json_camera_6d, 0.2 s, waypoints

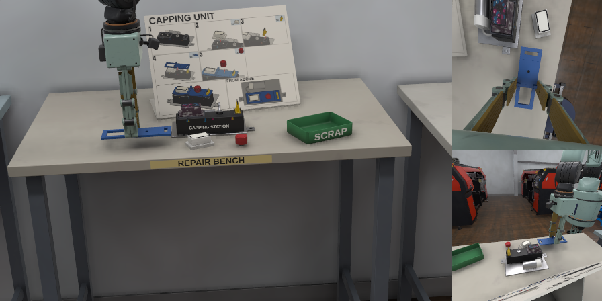R -239 -69 1913, 5 93 37, 5 37 -93, 54. Camera 702, -4 -93 -37
{"arm": {"position": [-0.239, -0.069, 1.913], "rotation": [0.998, -0.061, 0.025, 0.046, 0.372, -0.927], "gripper": 0.054}}

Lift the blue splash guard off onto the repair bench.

{"arm": {"position": [-0.247, -0.043, 1.918], "rotation": [0.998, -0.054, 0.028, 0.046, 0.370, -0.928], "gripper": 0.045}}
